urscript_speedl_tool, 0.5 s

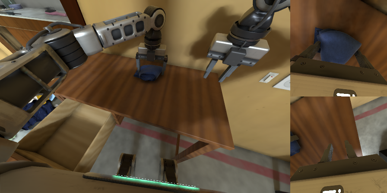R 240 215 269, 4 99 9, 90 0 -44, 39. L 29 294 409, -1 100 -1, 98 0 -18, 110. Base. Camera 1096, 0 77 64, 100 0 0

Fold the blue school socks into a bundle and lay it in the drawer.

speedl(in_tool([0.000, 0.000, 0.000, 0.00, 0.00, 0.00]), a=5) # right
rq_move(166) # right
speedl(in_tool([0.000, -0.003, 0.020, 0.00, 0.00, 0.00]), a=5) # left
rq_move(39) # left
set_base([0.000, 0.000, 0.000])
